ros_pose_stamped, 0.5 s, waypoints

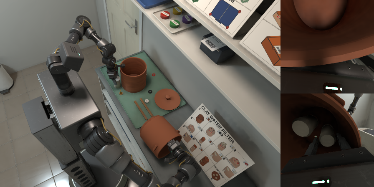R 434 -287 150, -6 99 -8, -19 7 98, 61. L 424 302 90, 14 -11 -98, -63 -78 0, 69. Base. Camera 30 -645 1317, 32 49 -81, 85 -53 1
right_pose: {position: {x: 0.4336, y: -0.2868, z: 0.1503}, orientation: {x: -0.090, y: 0.731, z: 0.675, w: 0.041}}
right_gripper: {position: 0.0607}
left_pose: {position: {x: 0.4240, y: 0.3021, z: 0.0897}, orientation: {x: 0.939, y: -0.332, z: 0.083, w: 0.030}}
left_gripper: {position: 0.0693}
base: {forward: 0.0000, left: 0.0000, turn_left: 0.000}

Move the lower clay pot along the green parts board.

right_pose: {position: {x: 0.4360, y: -0.3384, z: 0.1551}, orientation: {x: -0.088, y: 0.728, z: 0.679, w: 0.042}}
right_gripper: {position: 0.0577}
left_pose: {position: {x: 0.4187, y: 0.3267, z: 0.1532}, orientation: {x: 0.939, y: -0.332, z: 0.083, w: 0.030}}
base: {forward: -0.0001, left: 0.0000, turn_left: 0.001}
